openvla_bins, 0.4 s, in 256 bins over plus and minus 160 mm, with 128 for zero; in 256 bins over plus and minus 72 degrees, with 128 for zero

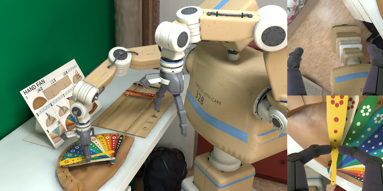R -231 253 1434, 0 89 46, -36 -43 83, 11, tips 0 -14 130, 0 13 130. L 72 63 990, 0 89 46, -44 -41 80, 126, tips 0 75 146, 0 -74 147. Base. Camera 1678, 0 -89 -46

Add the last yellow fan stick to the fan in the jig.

130 133 126 128 128 128 0 128 128 128 128 128 128 128 128 128 128 128 128 255 128 128 128 128 128 128 128 128 128
